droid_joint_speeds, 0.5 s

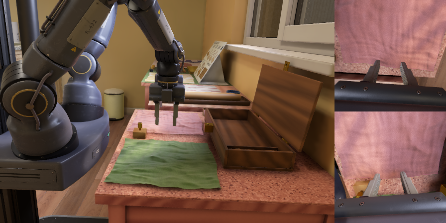R joints -24 42 18 104 -35 54 -24, 376 30 41, 0 -1 -100, 100 -2 0, 46. L joints 6 18 6 118 -30 47 -71, 381 243 42, 0 0 -100, -100 2 0, 46. Torso joints 390. Base. Camera 374 -779 314, 1 96 -28, 100 1 4

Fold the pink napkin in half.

[0.01, 0.09, -0.05, 0.05, -0.07, -0.15, 0.03, 0.58, 0.02, 0.11, -0.06, 0.07, -0.11, -0.20, 0.08, 0.58, 0.000, 0.000, 0.000, 0.000]
